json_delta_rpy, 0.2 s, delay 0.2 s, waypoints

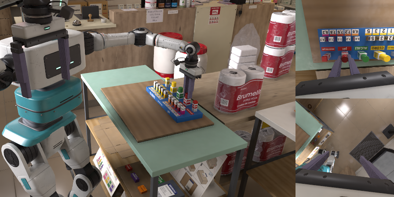R 410 -332 458, 0 0 -100, 0 -100 0, 128. L 506 517 94, 0 0 -100, -86 51 0, 26. Base. Camera 986 -836 788, -42 79 -45, 87 49 3

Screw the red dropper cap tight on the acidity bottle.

{"right": {"position": {"x": 0.2, "y": 0.5, "z": -0.3}}, "left": {"position": {"x": 0.0, "y": -0.2, "z": -1.9}, "rotation": {"roll": 0.0, "pitch": 0.0, "yaw": -31.5}, "grip": 0.13}}
